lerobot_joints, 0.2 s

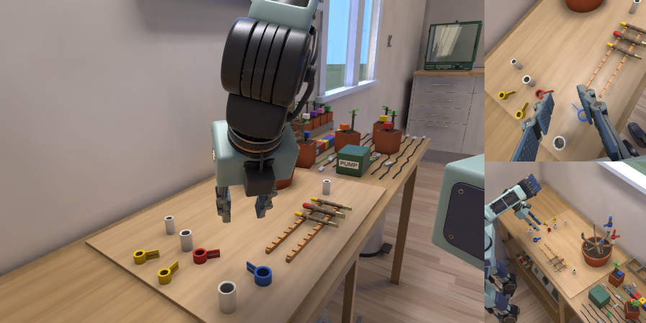R joints -3 61 61 136 74 -81 153, 358 235 138, 56 -15 -82, -25 -97 1, 45. Torso joints 424. Camera -50 416 376, 86 -38 -33, -42 -91 -4
{"j1.pos": -3.2, "j2.pos": 60.8, "j3.pos": 61.4, "j4.pos": 135.7, "j5.pos": 73.6, "j6.pos": -80.6, "j7.pos": 152.8, "grip.pos": 33, "t1.pos": 423.7}

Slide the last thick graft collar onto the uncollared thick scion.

{"j1.pos": -7.9, "j2.pos": 64.6, "j3.pos": 60.1, "j4.pos": 135.7, "j5.pos": 70.6, "j6.pos": -79.1, "j7.pos": 152.6, "grip.pos": 33, "t1.pos": 423.3}
